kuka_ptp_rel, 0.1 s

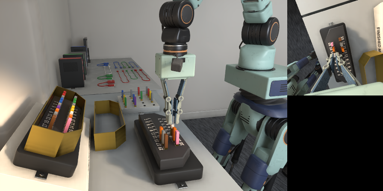R joints -28 33 0 103 0 44 -61, 467 235 129, 1 0 -100, 100 -1 1, 7. Torso joints 427. Base. Camera 675 810 394, -20 -93 -31, -98 21 -1

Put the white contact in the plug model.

PTP_REL {A1 0.05, A2 0.85, A3 0.06, A4 0.15, A5 -0.04, A6 -0.99, A7 0.03}
GRIP(0.0)
